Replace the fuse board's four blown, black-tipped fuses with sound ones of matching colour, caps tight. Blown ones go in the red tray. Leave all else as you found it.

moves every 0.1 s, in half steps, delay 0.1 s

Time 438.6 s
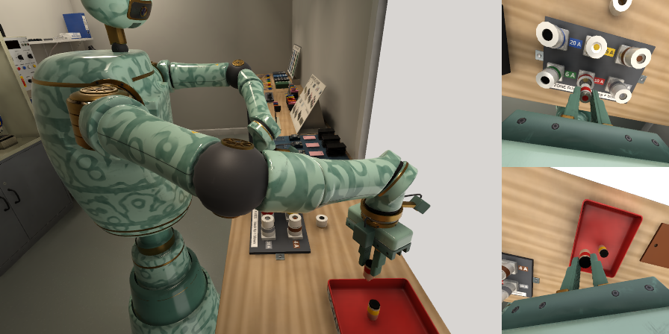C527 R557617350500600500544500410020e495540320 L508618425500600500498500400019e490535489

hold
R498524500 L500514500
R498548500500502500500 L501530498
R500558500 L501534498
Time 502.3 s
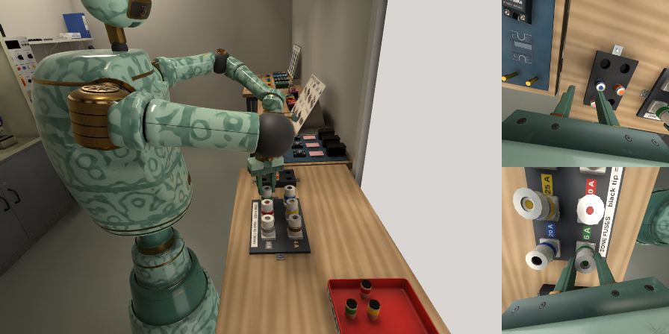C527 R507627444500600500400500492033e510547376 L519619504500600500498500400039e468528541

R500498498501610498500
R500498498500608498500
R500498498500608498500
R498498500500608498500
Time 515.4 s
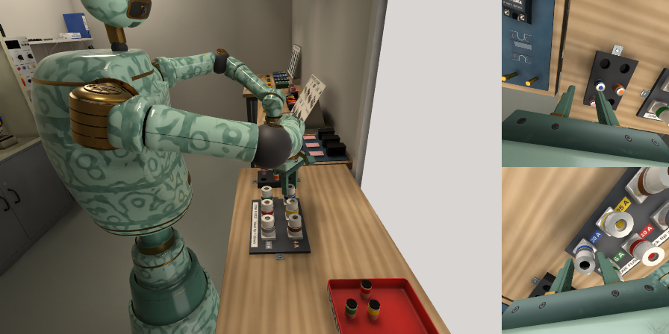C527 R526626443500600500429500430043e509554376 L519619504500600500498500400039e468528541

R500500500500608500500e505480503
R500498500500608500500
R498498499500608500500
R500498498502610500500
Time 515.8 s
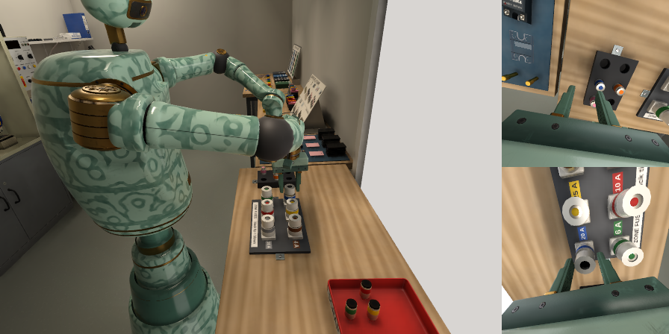C527 R526626443500600500400500506043e510550377 L519619504500600500498500400039e468528541

R498500500502610500500
R500498500500608500500
R500498500500608502500
R498498500502610501500
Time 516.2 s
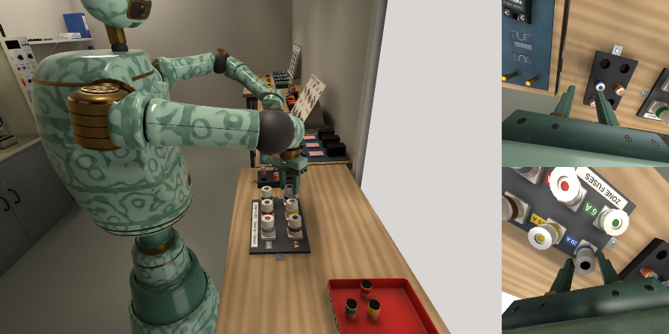C527 R526626443500600500446500584043e510545378 L519619504500600500498500400039e468528541

R498498500500604500500
R498498500500584500500
R500498500500554500460
R500500498500488500460e500496500
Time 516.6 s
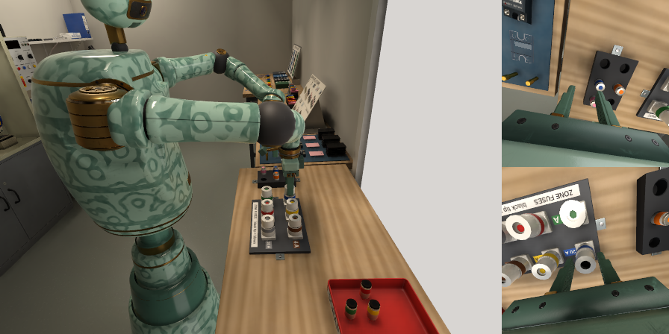C527 R526626443500600500513500599043e511543379 L519619504500600500498500400039e468528541

R500500498500422500460
R500498498500394500490
R500498498500390500490
R500498498500390500490
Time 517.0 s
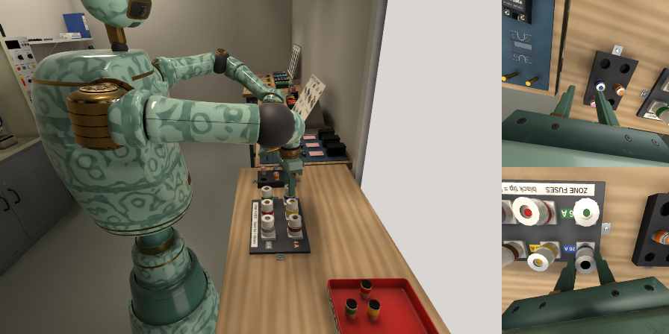C527 R526626443500600500458500591034e510546377 L519619504500600500498500400039e468528541

R498498499500392500500
R498498500500392500500
R498498500500390500500
R498498499500390500500e498510499
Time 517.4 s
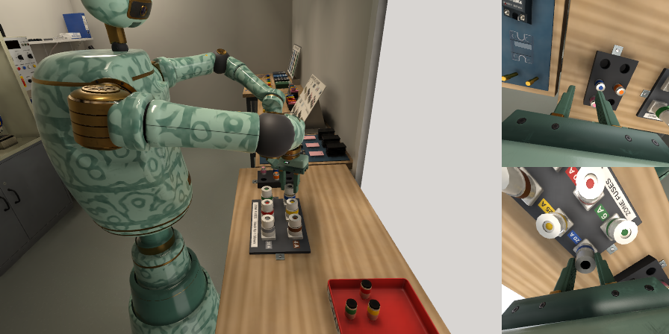C527 R527626443500600500408500540034e510549376 L519619504500600500498500400039e468528541

R498498499500392500500
R498498499500392498500
R498498499500392498500
R498498499500390500500
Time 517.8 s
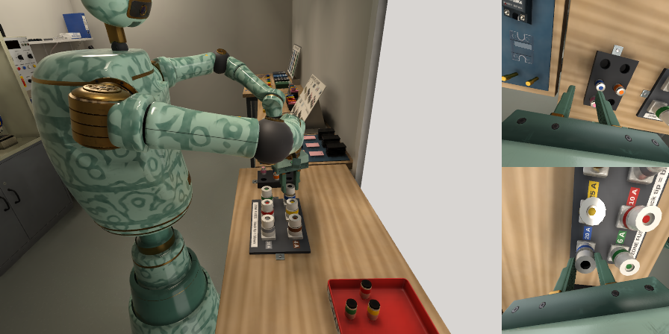C527 R527626443500600500409500459034e509552376 L519619504500600500498500400039e468528541

R498498499500390500500
R498498499500392498500
R496498499500392498500
R496498499500390500500
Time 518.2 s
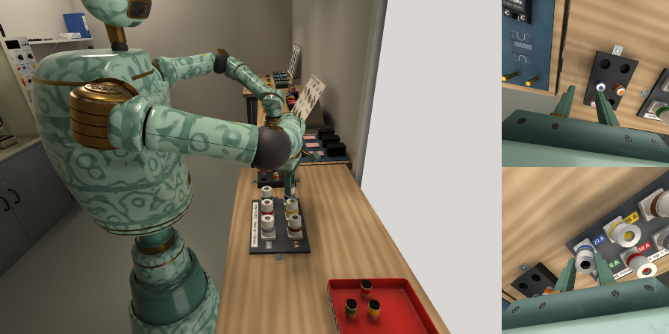C527 R527625444500600500470500405034e508555375 L519619504500600500498500400039e468528541

R495498497500390500500e500506498
R495498497500390500500
R495498497500394500500
R497498497500414500500
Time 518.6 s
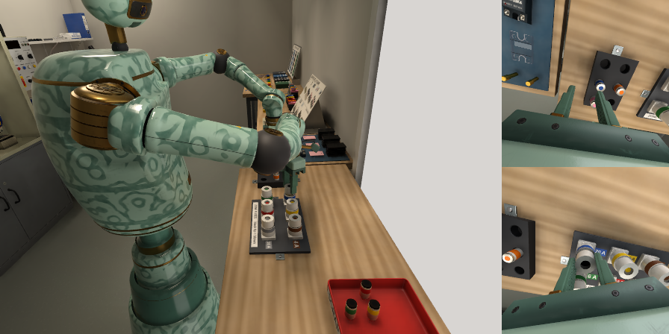C527 R527625444500600500551500414034e508557375 L519619504500600500498500400039e468528541

R497498497498440500500
R497498497498468500500
R497496497
hold
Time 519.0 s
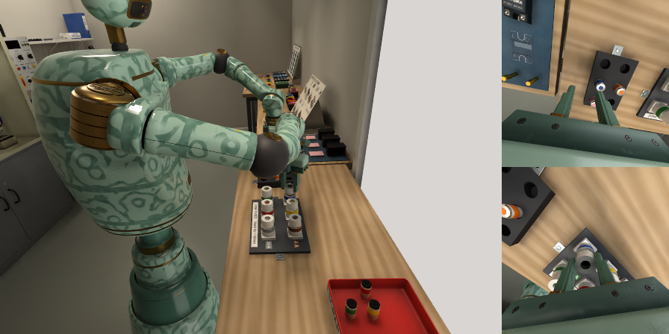C527 R527625444500600500585500447034e507559375 L519619504500600500498500400039e468528541

hold
R498498500500500500500
hold
hold
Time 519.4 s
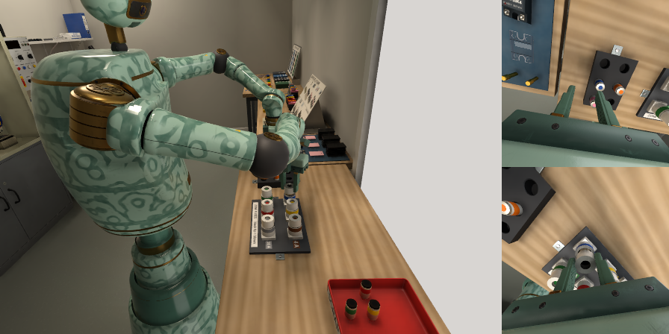C527 R526625443500600500585500448034e507559374 L519619504500600500498500400039e468528541

hold
R498476499
R501456496
R520454473500502500500
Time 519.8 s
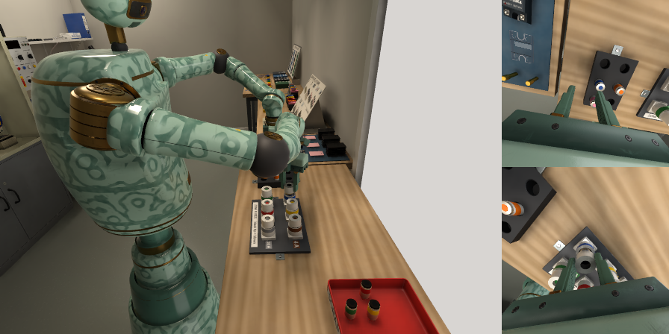C527 R526623443500600500585500448034e507558374 L519619504500600500498500400039e468528541

R539464448500506502500
R552478432500508502500
R560494424500508500500
R562506422500510500500
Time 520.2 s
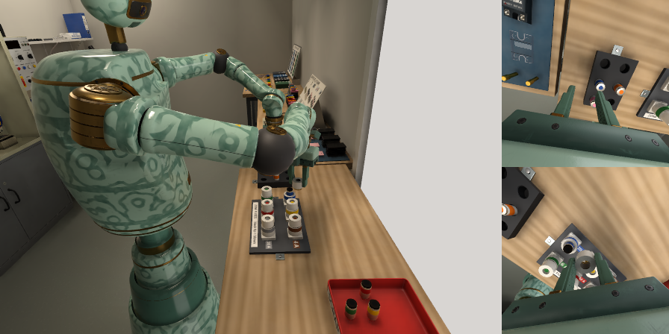C527 R536615431500600500583500444034e509553363 L519619504500600500498500400039e468528541

R557518427500510500500
R544546442500506498500
R530572460500504498500
R514582480
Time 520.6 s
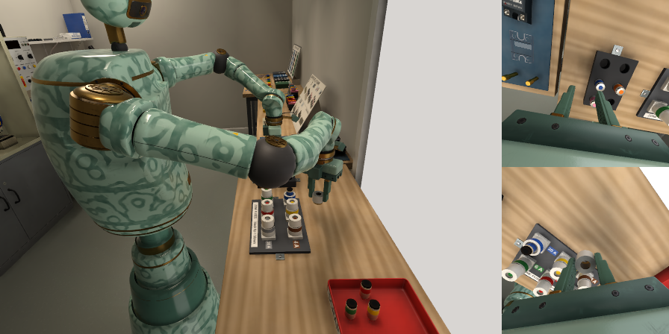C527 R547623417500600500580501439034e507558358 L519619504500600500498500400039e468528541

R503578497
R499558502
R499538502
R498518500
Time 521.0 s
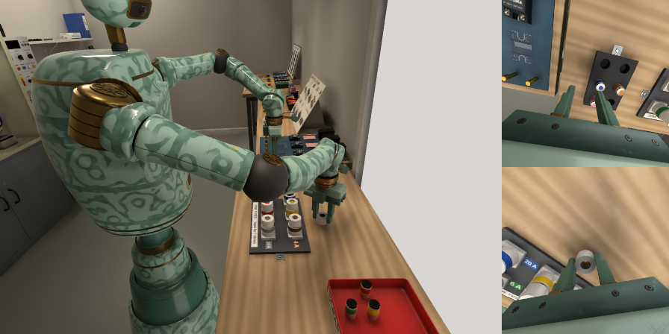C527 R548637415500600500579500439034e504565361 L519619504500600500498500400039e468528541

hold
hold
R498502500498500500512 L500512484
R498496500 L499524469
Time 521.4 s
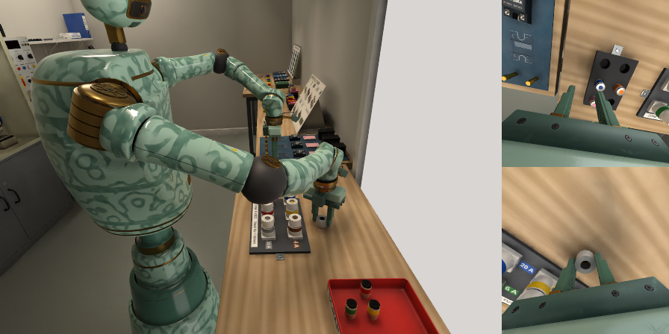C527 R548639416500600501579500439034e504565361 L519619504500600500498500400039e468528541

R500468500e508478490 L500528463
R498438500e512464483 L500530465
R488418511e515458484 L498534476
R478412528e515456494 L499536488500500500496
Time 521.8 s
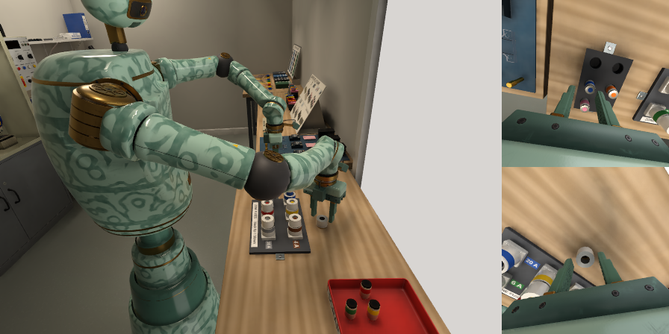C527 R548632415501600500579499439046e506561359 L519625496500600500498500400039e472532537

R459438551 L499532496
R441468573 L500526498
R433488584 L500516500
R435498583
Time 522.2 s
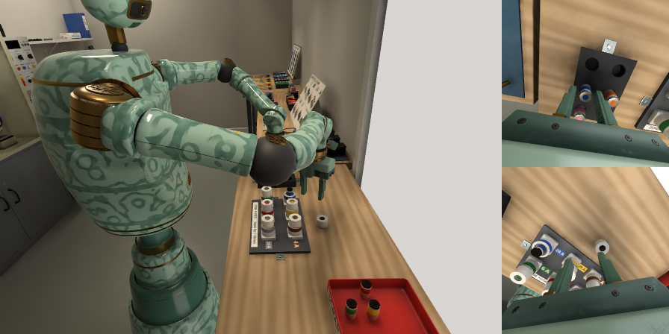C527 R540619426501600500579499439046e508554362 L519632495499600500498500400035e474537534

R443518571
R454534556500500500488
R472542531
R490542511
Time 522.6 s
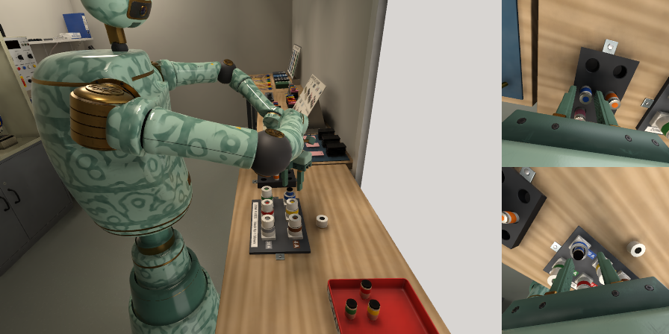C527 R528622442500600499579499439034e508557374 L519633495500600500498500400035e474538534

R498526500
R500508498
hold
hold
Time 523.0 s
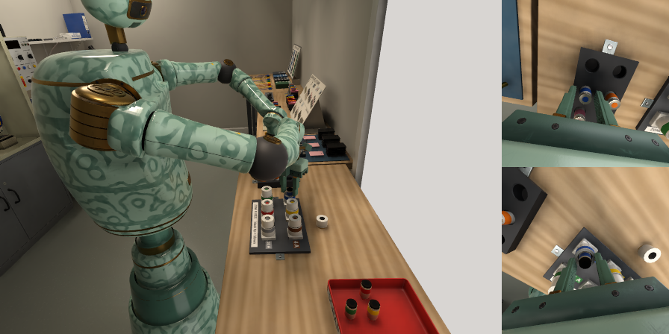C527 R526628443500600500579499439034e506561375 L519633495500600500498500400035e474538534

L498498499500500500496
R500498500500500500466 L496498499500500500466
hold
hold
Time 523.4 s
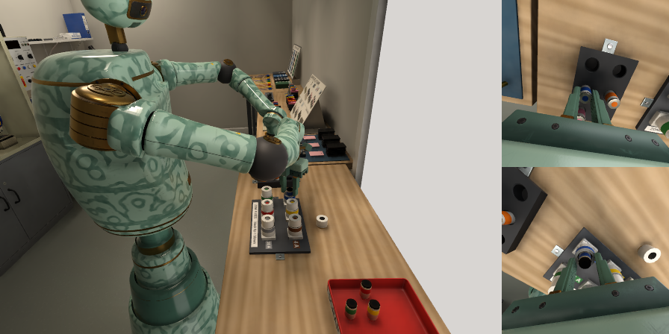C527 R526628443500600500579500439020e506561375 L519633495500600500498500400020e474537534

hold
R500496500 L498494500
R498476500 L498472500
R500450498 L500446498
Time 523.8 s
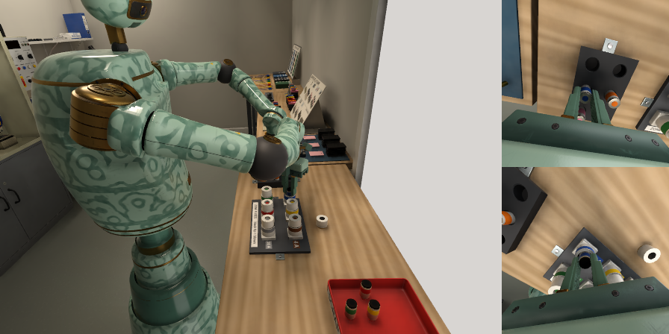C527 R527627443500600500579500439020e507559375 L519632495500600500498500400019e473536535

R501436487 L499426488
R504432472500502500500 L502416473
R511448444500506502500 L508430445
R517472416500508502500 L513452415
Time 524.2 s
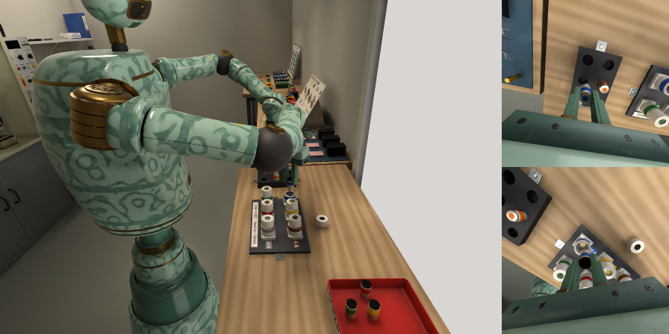C527 R527615441501600500579499439020e509553371 L519618492500600500498500400019e473528536

R522488402500508500500 L517476399
R522496400500510500500 L518492395
R520500401498510500500 L516500395
R520500403498508500500 L516500395
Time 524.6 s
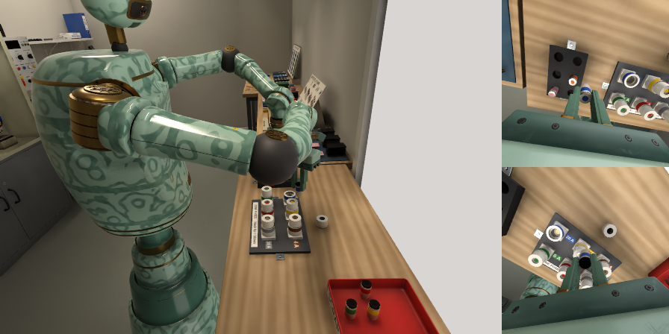C527 R532612418501600501574500432020e507550348 L523611468499600500498500400019e483526517

R522500402500508500500 L516508395
R522500400500508500500 L516516404
R520498401500510500500 L511528434
R520498403500510500500 L504538466
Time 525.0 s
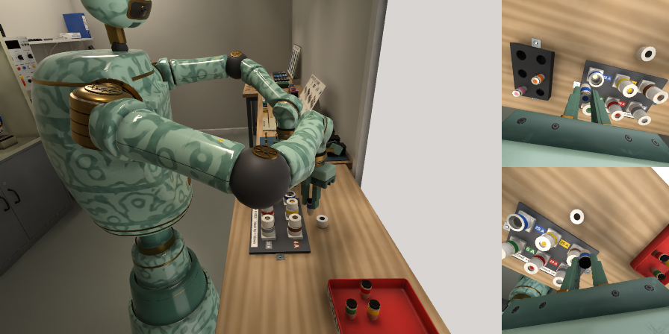C527 R536612399501600500570500429020e502550335 L527613449499600500498500400019e488530503

R520500403498508500500e468486444 L502526489
R520500403498508500500 L502508500
R520498403500510500500
R520500403500510500500
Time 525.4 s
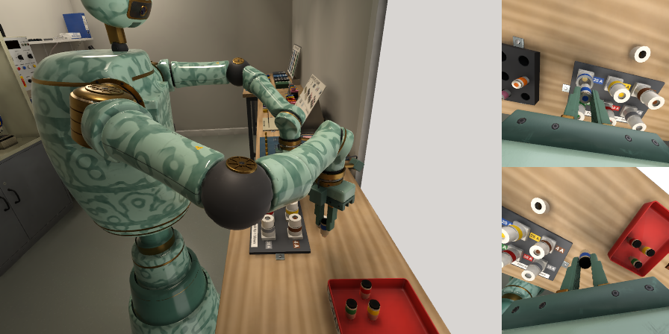C527 R541612374500600500564500423020e492547319 L527619444500600500498500400019e489534498

R520504403500508500500
R518512410500508500500
R513522435
R508528463
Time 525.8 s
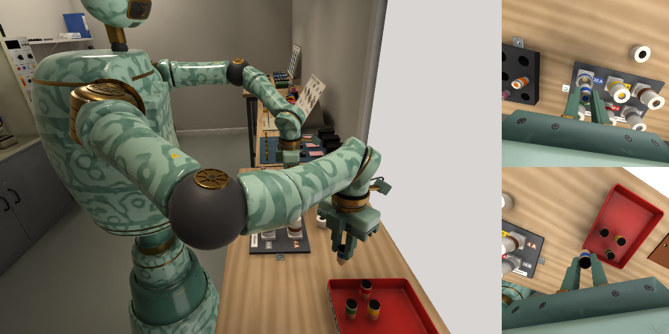C527 R545613355500600501560501420020e487547313 L527619444500600500498500400019e489534498

R503518485498502499500
hold
R499500502500500500500
hold
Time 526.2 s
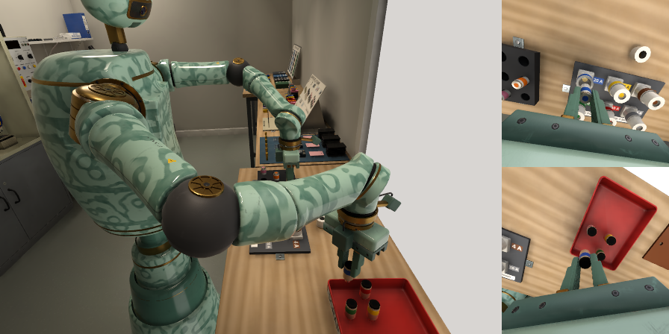C527 R546617350500600500558500419020e486548313 L528619444500600500498500400019e489534498

hold
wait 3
R499498502
hold
R498498500
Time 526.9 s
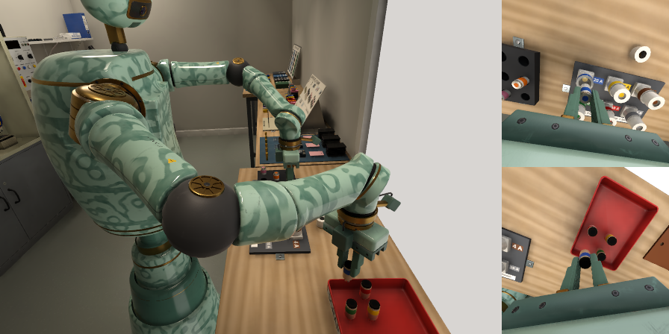C527 R546617351500600500558500419020e486548313 L527619444500600500498500400019e489534498

hold
hold
R500524500 L500514502
R500548500 L500530502
R500558500 L500534502
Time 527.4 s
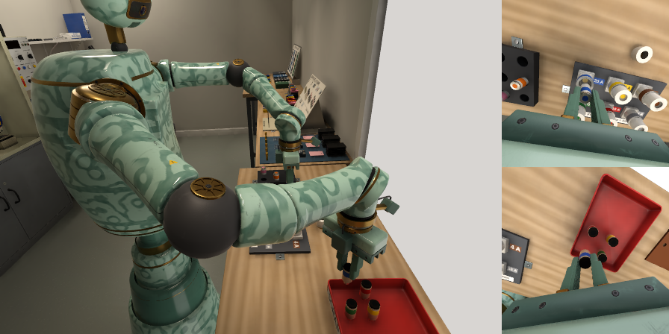C527 R546621351500600500559500419020e486549313 L527621444500600500498500400019e489535498

R500554500 L500530500
R498542500 L500524500
R498530500 L498520500
R498514500 L498510500
